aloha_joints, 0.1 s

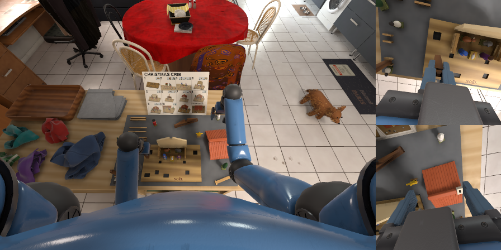R joints -4 18 97 0 -109 4, 553 -186 210, 10 0 -99, 0 -100 0, 94. L joints 0 -16 130 -1 -104 -1, 359 218 183, 18 1 -98, -1 -100 -1, 15. Torso joints 801. Base. Head 0 60. Camera 97 0 910, 50 0 -87, 0 -100 0
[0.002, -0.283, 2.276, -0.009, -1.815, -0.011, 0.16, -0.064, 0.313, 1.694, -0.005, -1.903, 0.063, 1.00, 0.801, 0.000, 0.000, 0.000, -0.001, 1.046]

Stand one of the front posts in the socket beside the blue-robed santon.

[-0.118, -0.288, 2.270, -0.022, -1.806, 0.104, 0.00, -0.064, 0.313, 1.694, -0.004, -1.903, 0.063, 1.00, 0.801, 0.000, 0.000, 0.000, -0.002, 1.046]
